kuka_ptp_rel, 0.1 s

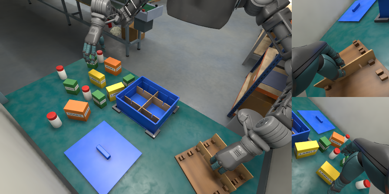R joints -9 38 12 132 40 -83 10, 438 -340 181, 1 0 -100, 99 15 1, 96, tips 15 -12 123, 21 106 124, 4 106 125, -13 107 122. L joints 41 55 -54 80 80 -44 -24, 603 347 59, 0 0 -100, -82 57 0, 0, tips 15 -39 124, 24 -53 126, 6 -53 125, -10 -40 65. Torso joints 399. Base. Camera 922 167 630, -61 -27 -74, -48 87 8

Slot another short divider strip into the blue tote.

L: GRIP(0.2)
L: SET_thumb({thumb_x 0.9, thumb_y -2.8, thumb_z -1.4})
L: SET_index({index_x -0.6, index_y 1.6, index_z -0.7})
L: SET_middle({middle_x -0.1, middle_y 1.1, middle_z -1.2})
